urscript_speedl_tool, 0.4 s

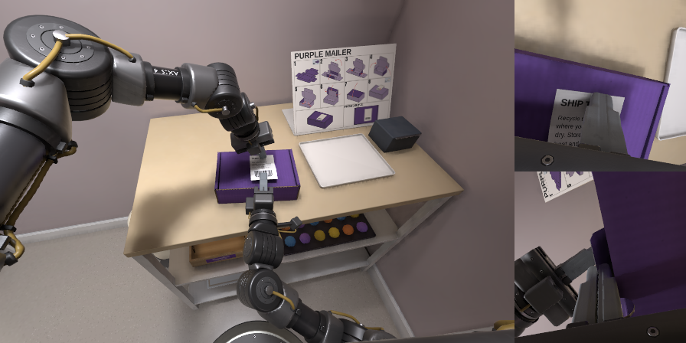R 18 482 400, 2 0 100, 1 100 0, 0. L 17 480 496, 32 91 27, 94 -34 6, 0. Base. Head -4 49. Camera 1409, 0 75 66, 100 0 0

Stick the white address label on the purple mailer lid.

speedl(in_tool([0.000, -0.013, -0.015, 0.00, 0.00, 0.00]), a=5) # right
rq_move(227) # right
speedl(in_tool([0.000, 0.000, 0.000, 0.00, 0.00, 0.00]), a=5) # left
rq_move(255) # left
set_base([0.000, 0.000, 0.000])
set_head([0.00, 0.00])
